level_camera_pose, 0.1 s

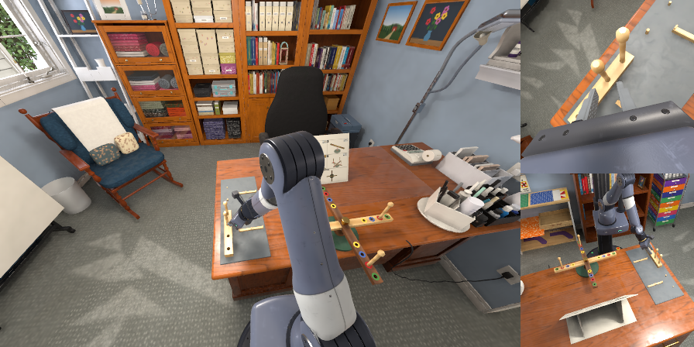R -121 681 442, -51 82 27, 47 0 88, 36. Base. Camera 1544, 0 67 74, 100 0 0
R470670361449582527547500588036 B500500500

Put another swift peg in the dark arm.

R467672362449582527547500588036
